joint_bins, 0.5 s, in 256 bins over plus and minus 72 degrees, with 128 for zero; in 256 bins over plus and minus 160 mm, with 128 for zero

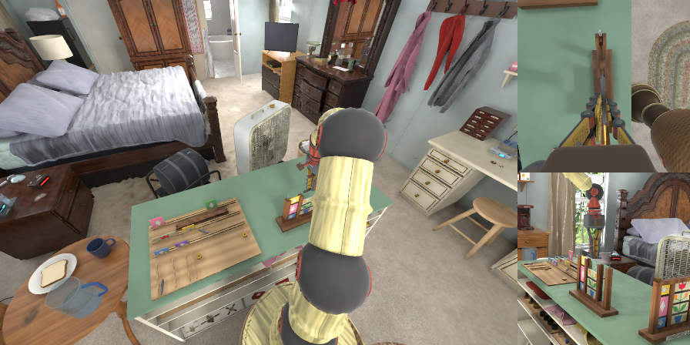R joints 52 11 28 90 -5 48 57, 376 -465 253, -2 -8 -100, -97 26 0, 8. Torso joints 297. Base. Camera 40 134 954, 56 -45 -69, -63 -78 0

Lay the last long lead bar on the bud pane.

128 129 129 128 128 125 129 1 128 128 128 128
